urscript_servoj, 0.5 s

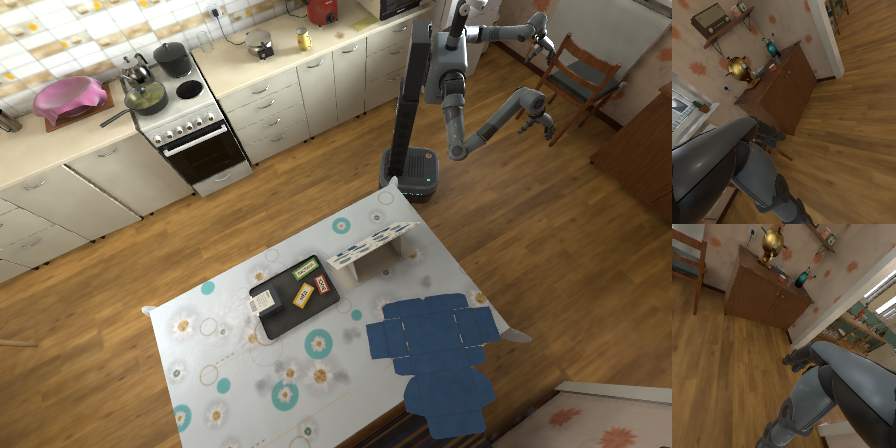R joints 9 54 18 135 56 -103 29, 478 -357 286, 0 0 -100, 100 0 0, 96, tips 17 -13 122, 29 106 123, 6 107 125, -18 107 121. L joints 42 52 -24 123 46 -98 51, 577 189 278, 0 0 -100, -100 0 0, 96, tips 17 13 122, 29 -106 123, 6 -107 125, -18 -107 121. Torso joints 595. Base. Camera -248 -1494 1403, -13 43 -89, 99 15 -7
servoj([0.1642, 0.9380, 0.3143, 2.3526, 0.9747, -1.7918, 0.4998]) # right
rq_move(0) # right
set_thumb([0.017, -0.013, 0.122]) # right
set_index([0.029, 0.106, 0.123]) # right
set_middle([0.006, 0.107, 0.125]) # right
set_ring([-0.018, 0.107, 0.121]) # right
servoj([0.7345, 0.9145, -0.4260, 2.1397, 0.8027, -1.7131, 0.8962]) # left
rq_move(0) # left
set_thumb([0.017, 0.013, 0.122]) # left
set_index([0.029, -0.106, 0.123]) # left
set_middle([0.006, -0.107, 0.125]) # left
set_ring([-0.018, -0.107, 0.121]) # left
set_torso([0.595])
set_base([0.000, 0.000, 0.0000])

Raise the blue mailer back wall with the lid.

servoj([0.1624, 0.9372, 0.3172, 2.3545, 0.9753, -1.7924, 0.4992]) # right
servoj([0.7285, 0.9175, -0.4223, 2.1462, 0.8025, -1.7128, 0.8968]) # left
set_base([0.109, -0.004, -0.0805])
